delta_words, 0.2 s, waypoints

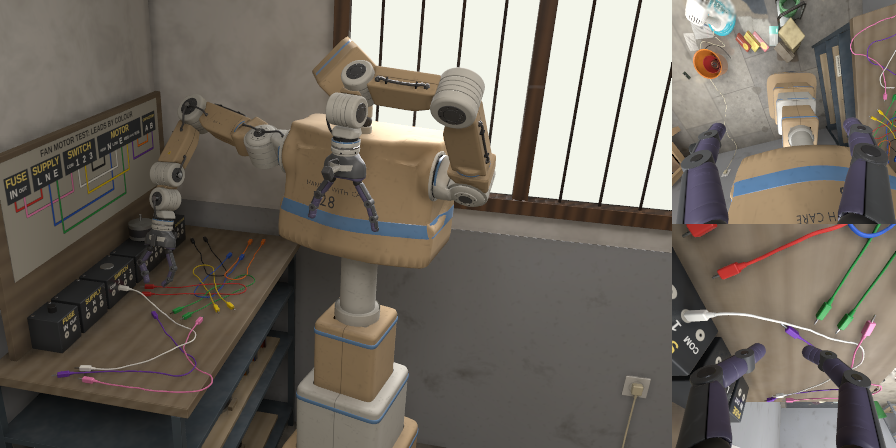R -490 887 1670, -11 94 -32, 95 1 -31, 40, tips 0 -29 146, 0 28 146. L 32 529 1301, 0 100 0, -90 0 44, 126, tips 0 75 146, 0 -74 147. Base. Camera 981, 1 38 92, 100 -3 0

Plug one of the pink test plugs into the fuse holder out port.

R right 15 down 2 near 8 ccw 23 open 1t500500500i500500500 L right 0 tipaway 0 B500500500
